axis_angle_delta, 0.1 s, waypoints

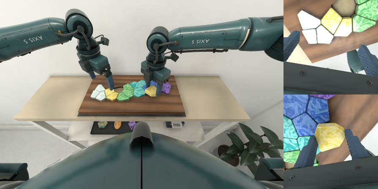R 426 -50 81, -1 0 -100, -74 -67 1, 52. L 436 171 119, 0 0 -100, -58 -81 0, 110. Base. Head 0 50. Camera 106 0 422, 64 0 -77, 0 -100 0

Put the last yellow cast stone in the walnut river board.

right position: 1.6 6.3 -0.1; rotation: 0.02 -0.06 -1.00 8.8; gripper: 4.5
left position: 0.0 3.0 1.4; rotation: 0.83 -0.50 0.23 0.3
base: 0.0 0.0 0.0
head: -0.2 -0.3
